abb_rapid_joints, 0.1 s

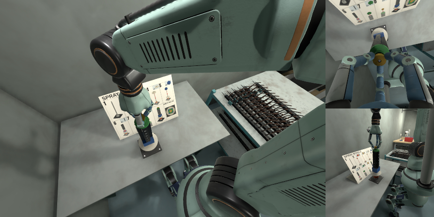R joints -33 -12 117 -7 66 169, 272 167 353, 1 0 -100, -69 -73 0, 27, tips 0 -22 147, 18 11 146, -18 12 147. Torso joints 192. Base. Camera 42 181 728, 51 -23 -83, -41 -91 0
MoveAbsJ [-33.4,-11.9,117.0,-6.7,65.9,169.1], vmax, fine, tool0;
g_MoveTo 27.2;
Set_thumb [0.0,-22.1,146.5];
Set_index [18.0,10.9,146.0];
Set_middle [-18.2,11.8,146.7];
Set_torso [191.7];
Set_base [0.0,0.0,0.0];

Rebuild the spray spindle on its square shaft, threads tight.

MoveAbsJ [-33.6,-12.0,117.2,-6.7,65.8,158.3], vmax, fine, tool0;
g_MoveTo 12.5;
Set_thumb [0.0,-20.1,145.5];
Set_index [16.0,9.9,145.0];
Set_middle [-16.2,9.8,145.7];
Set_base [-0.1,0.2,0.0];
